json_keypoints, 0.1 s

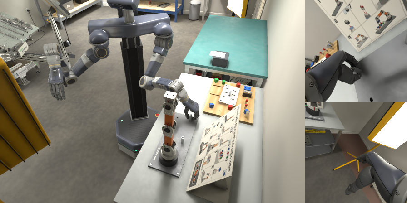R 348 -438 258, 0 0 -100, 100 0 0, 96, tips 15 -12 123, 21 106 124, 4 106 125, -13 107 122, -28 104 102. L 515 286 43, 0 -1 -100, -54 -84 1, 13, tips 15 -30 124, 24 -58 125, 6 -60 125, -10 -42 58, -22 -42 52. Base. Camera 1328 -74 972, -73 11 -67, 18 98 -3
{"right": {"points": [347.9, -438.2, 378.4, 289.7, -437.9, 258.5, 405.7, -437.9, 258.3], "thumb": [14.9, -12.0, 123.1], "index": [21.1, 105.6, 124.2], "middle": [3.9, 106.3, 125.3], "ring": [-12.6, 106.7, 121.6], "little": [-28.2, 104.3, 102.2]}, "left": {"points": [515.4, 287.3, 162.7, 506.4, 271.9, 42.9, 524.5, 300.1, 42.6], "thumb": [14.6, -30.1, 124.3], "index": [23.7, -57.6, 125.0], "middle": [6.2, -59.6, 125.3], "ring": [-9.9, -41.8, 58.0], "little": [-22.0, -41.6, 52.3]}, "base": [0.0, 0.0, 0.000]}

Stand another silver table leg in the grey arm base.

{"right": {"points": [347.7, -438.2, 378.3, 289.6, -438.0, 258.4, 405.6, -438.1, 258.3]}, "left": {"points": [515.5, 287.3, 162.8, 502.9, 266.4, 43.0, 528.0, 305.5, 42.6], "thumb": [14.6, -25.0, 124.3], "index": [23.7, -66.9, 125.0], "middle": [6.2, -67.1, 125.3], "ring": [-9.9, -41.3, 61.5], "little": [-21.5, -40.6, 54.3]}}
